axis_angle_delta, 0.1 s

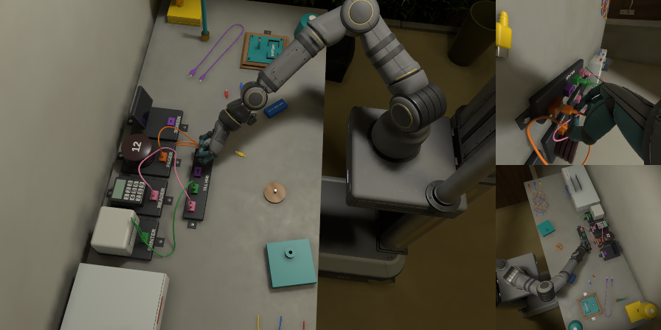R 595 108 59, 77 0 -64, 0 100 0, 9, tips 13 24 90, 15 55 91, 5 37 58. Base. Camera 437 622 1047, 2 -44 -90, -99 -12 4

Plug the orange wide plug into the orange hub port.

position: 0.0 0.0 0.0; gripper: 0.9; thumb: 0.0 0.0 0.0; index: -0.1 0.0 0.0; middle: 0.0 0.0 0.3
base: 0.0 0.0 0.0
